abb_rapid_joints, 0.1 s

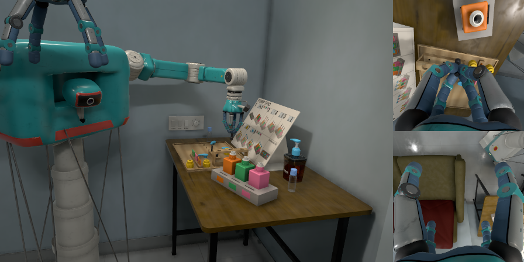R joints 110 63 -83 71 -68 106 123, 513 -319 1216, 0 0 -100, 0 100 0, 126, tips 0 -73 123, 72 0 123, 0 72 123, -72 0 123. L joints 45 77 -41 99 -95 91 -47, 440 444 941, -1 0 -100, 24 -97 0, 3, tips 0 6 123, 9 0 124, 0 -10 123, -7 0 124. Torso joints 459. Base. Camera 895 -562 1222, -51 82 -26, 84 53 3
T_ROB_R: MoveAbsJ [110.4,63.5,-82.5,71.1,-67.9,105.7,122.9], vmax, fine, tool0;
T_ROB_R: g_MoveTo 126.1;
T_ROB_R: Set_thumb [0.0,-72.6,123.2];
T_ROB_R: Set_index [72.4,0.0,123.3];
T_ROB_R: Set_middle [0.0,72.4,123.3];
T_ROB_R: Set_ring [-72.4,0.0,123.3];
T_ROB_L: MoveAbsJ [44.6,77.0,-41.0,99.0,-95.0,91.2,-46.5], vmax, fine, tool0;
T_ROB_L: g_MoveTo 3.1;
T_ROB_L: Set_thumb [0.0,6.5,123.2];
T_ROB_L: Set_index [8.9,0.0,123.7];
T_ROB_L: Set_middle [0.0,-10.0,122.6];
T_ROB_L: Set_ring [-7.0,0.0,124.2];
Set_torso [458.9];
Set_base [0.0,0.0,0.0];

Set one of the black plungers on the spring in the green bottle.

T_ROB_L: MoveAbsJ [52.3,69.7,-43.1,93.2,-97.0,95.8,-44.8], vmax, fine, tool0;
T_ROB_L: g_MoveTo 0.0;
T_ROB_L: Set_thumb [0.0,-1.7,118.8];
T_ROB_L: Set_index [-6.2,0.0,114.9];
T_ROB_L: Set_middle [0.0,2.2,116.2];
T_ROB_L: Set_ring [8.5,0.0,115.3];
Set_base [-0.2,0.0,0.0];
